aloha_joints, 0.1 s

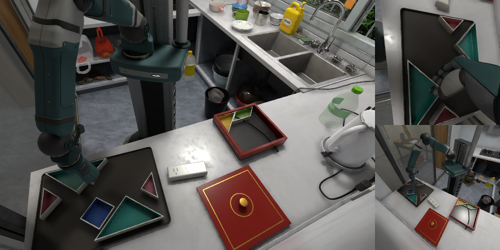R joints 5 50 96 34 -78, 548 -71 846, -18 -58 -80, 23 76 -60, 17, tips 15 31 124, 21 62 125, 4 63 126. Torso joints 680. Base. Camera 809 308 1494, -65 -6 -76, -15 99 5
[0.085, 0.874, 1.672, 0.596, -1.359, 0.18, 0.015, 0.031, 0.124, 0.021, 0.062, 0.125, 0.004, 0.063, 0.126, 0.680, 0.000, 0.000, 0.000]

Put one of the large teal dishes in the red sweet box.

[0.082, 0.906, 1.661, 0.575, -1.359, 0.18, 0.016, 0.030, 0.124, 0.021, 0.062, 0.125, 0.004, 0.064, 0.126, 0.680, 0.000, 0.000, 0.000]
